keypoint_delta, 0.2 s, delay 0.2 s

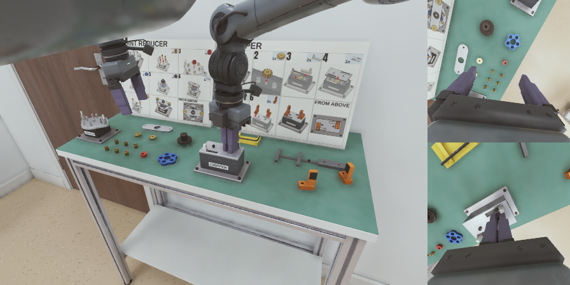R 26 338 527, 0 100 0, 74 0 -67, 7. L -241 246 640, 13 99 -1, -16 1 -99, 94. Base. Camera 415, -3 52 85, 100 5 0

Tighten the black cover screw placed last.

R499499500521500501480500497 L500500500 B500500500
